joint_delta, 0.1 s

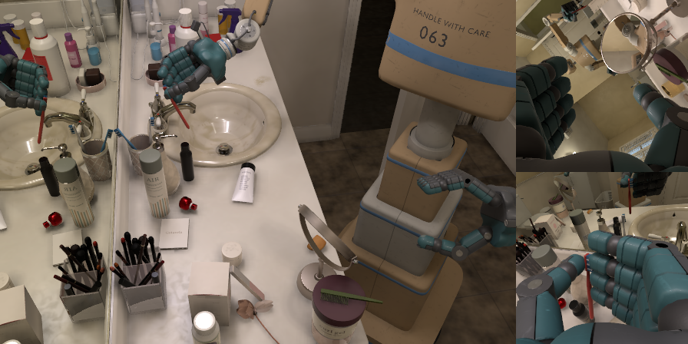R joints -45 78 114 -48 -36 -127, 398 -635 260, 89 -34 -30, -41 -88 -24, 6, tips 0 -38 184, 43 -6 170, 14 -6 170, -14 -6 170, -43 -6 170. L joints -7 25 114 99 -59 -105, 446 122 286, 44 -89 -12, 50 35 -79, 90, tips 0 60 180, 43 -56 184, 14 -56 184, -14 -56 184, -43 -56 184. Torso joints 641. Camera 1192 208 1039, -59 -41 -70, -57 82 1

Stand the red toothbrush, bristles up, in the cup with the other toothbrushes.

R548465423363513419494t500507499i500499499m500499499r500499499l500499499 L500500500500500500501t500500500i500500500m500499500r500500500l500500500
